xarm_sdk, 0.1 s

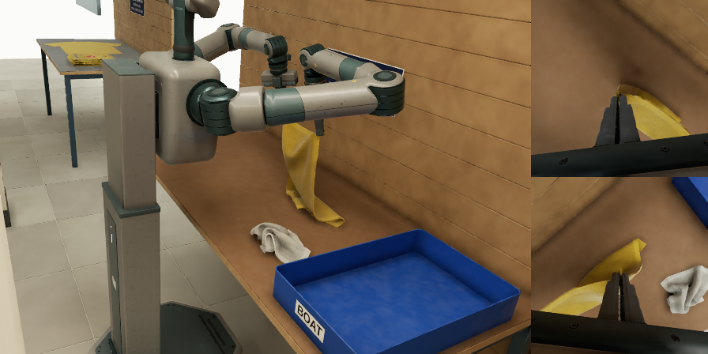R 500 -128 1127, 25 -1 -97, -69 -70 -17, 4. L 511 125 1116, 24 0 -97, 66 -73 16, 3. Base. Camera -459 -1356 1611, 48 78 -40, 87 -49 8
right.set_servo_cartesian([499.5, -128.1, 1127.0, -170.1, -10.2, -46.4])
right.set_gripper_position(27)
left.set_servo_cartesian([511.1, 124.7, 1116.5, 170.5, -10.2, 43.8])
left.set_gripper_position(17)
base.move(0.0, 0.0, 0.0)

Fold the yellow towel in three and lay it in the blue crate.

right.set_servo_cartesian([499.5, -128.0, 1127.2, -169.9, -10.2, -46.5])
right.set_gripper_position(0)
left.set_servo_cartesian([511.1, 124.9, 1116.5, 170.1, -10.2, 43.9])
left.set_gripper_position(2)
base.move(0.0, 0.1, 0.0)
